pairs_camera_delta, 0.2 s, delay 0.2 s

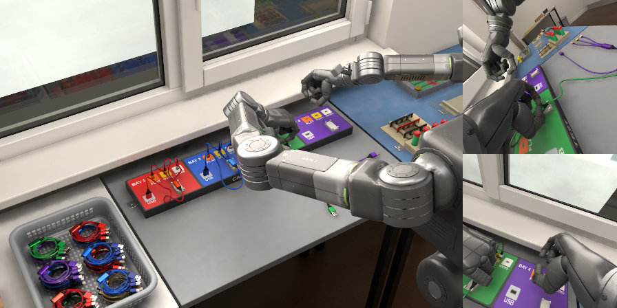R 226 -155 1758, -42 74 53, -51 -67 54, 5, tips 18 32 107, 18 62 108, 7 43 75, -10 40 66, -22 39 60. L 153 -33 1725, 17 66 73, -84 48 -23, 0, tips 17 -41 103, 20 -53 106, 6 -44 63, -10 -43 57, -22 -41 51. Base. Camera 1160, 0 -75 -67

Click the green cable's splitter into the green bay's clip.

R: position x=+0 y=+0 z=+0 grip=-1 thumb thumb_x=+0 thumb_y=+0 thumb_z=+0 index index_x=+0 index_y=+0 index_z=+0 middle middle_x=+0 middle_y=+0 middle_z=+0 ring ring_x=+0 ring_y=+0 ring_z=+0 little little_x=+0 little_y=+0 little_z=+0 | L: position x=-1 y=+9 z=+4 rotation rx=+0.0 ry=+0.0 rz=-0.1 thumb thumb_x=+6 thumb_y=-26 thumb_z=-19 index index_x=+5 index_y=+23 index_z=-19 middle middle_x=+0 middle_y=+0 middle_z=+1 ring ring_x=+0 ring_y=+0 ring_z=+1 little little_x=+0 little_y=+0 little_z=+1 | base forward=+0 left=+0 turn_left=+0.0
